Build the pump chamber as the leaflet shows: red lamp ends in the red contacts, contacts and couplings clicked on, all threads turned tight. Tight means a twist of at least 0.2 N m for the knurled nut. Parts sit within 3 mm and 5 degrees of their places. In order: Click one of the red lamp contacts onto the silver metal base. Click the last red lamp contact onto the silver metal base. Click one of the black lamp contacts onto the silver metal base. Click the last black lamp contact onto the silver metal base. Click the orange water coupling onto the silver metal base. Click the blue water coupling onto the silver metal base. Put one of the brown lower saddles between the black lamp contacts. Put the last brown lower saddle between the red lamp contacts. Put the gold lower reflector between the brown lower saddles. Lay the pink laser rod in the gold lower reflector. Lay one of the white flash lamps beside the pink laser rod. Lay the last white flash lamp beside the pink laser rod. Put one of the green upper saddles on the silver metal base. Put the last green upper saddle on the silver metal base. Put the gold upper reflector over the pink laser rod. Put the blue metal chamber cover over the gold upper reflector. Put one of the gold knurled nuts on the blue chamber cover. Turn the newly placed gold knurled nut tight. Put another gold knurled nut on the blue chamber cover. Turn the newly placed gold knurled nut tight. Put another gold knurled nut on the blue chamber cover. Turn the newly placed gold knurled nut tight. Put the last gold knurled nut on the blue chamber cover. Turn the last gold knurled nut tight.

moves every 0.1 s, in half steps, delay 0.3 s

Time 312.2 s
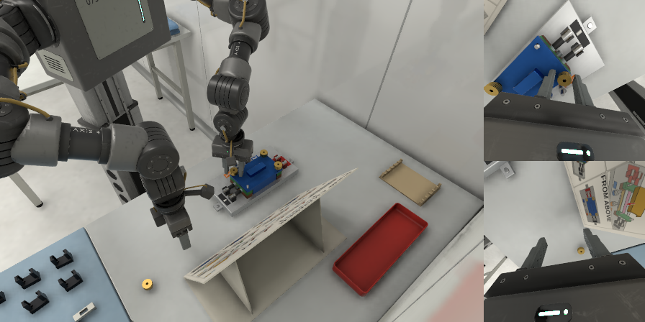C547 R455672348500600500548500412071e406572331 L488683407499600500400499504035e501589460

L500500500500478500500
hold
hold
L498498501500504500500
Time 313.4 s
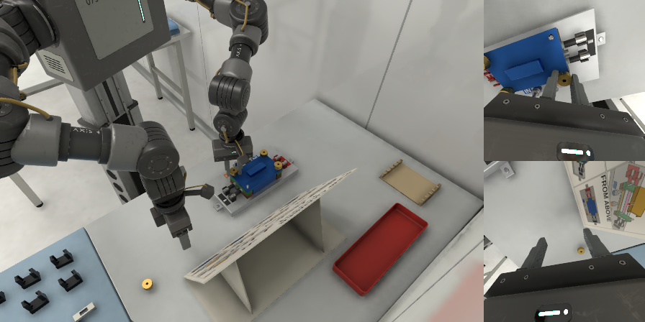C547 R455672348500600500548500412071e406572331 L487683407500600500401500485024e501590460

hold
hold
hold
hold
hold
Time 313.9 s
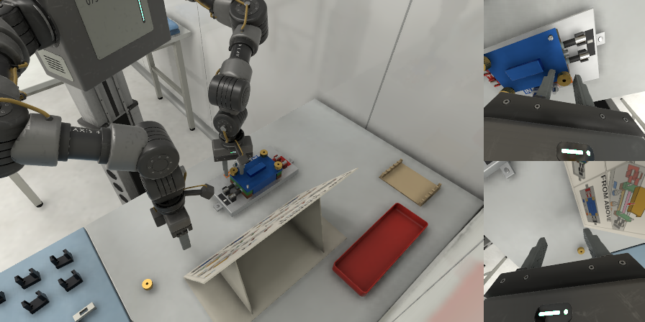C547 R455672348500600500548500412071e406572331 L487683407500600500401500486036e500589460

hold
R491506491500504500471 L500492500
R478514480500510500500 L500482504
R459528460502518499500 L504466516500504500500e520470517
R444538444502526499500 L506456533500508500500e532452526
R435544435500530500500 L510458558500512500500e544450542
R434546433500530500500 L516462579500516500500e555460562
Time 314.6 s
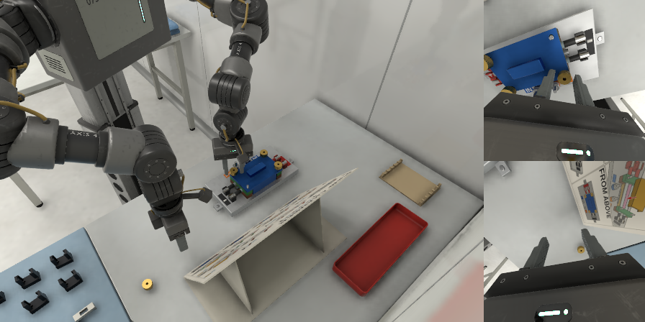C547 R452674345500600500543500410050e401574328 L488680408500600500401500486036e503586462

R441548443500528500500 L520464591500518500500e556464572
R455546456498522501500 L519464594501518502500
R473536474497512499500 L522464594501518502500
R488522490499506498500 L521466593501520502500e541450578
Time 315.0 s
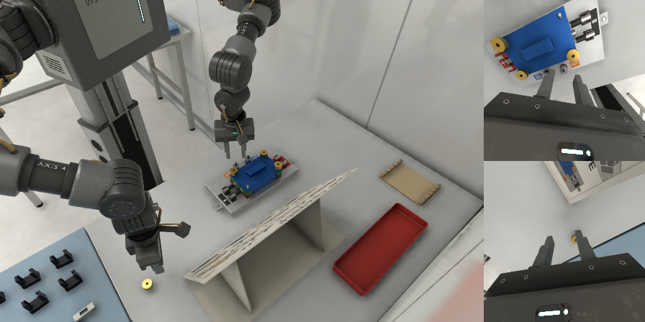C547 R439684331500600501523501403042e388580324 L490671421501600500400501496036e513577474

R496510497500502500500 L518466592501520502500e532444576
L517470584500516500500e526458572
L512480562500512500500
L508486537503508501500
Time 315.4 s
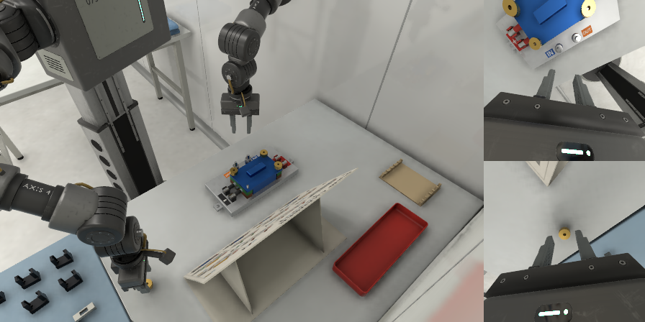C547 R434691326500600500514500401042e386583324 L495664440500600499401500510036e522567490

L504494516503504501500
hold
hold
hold
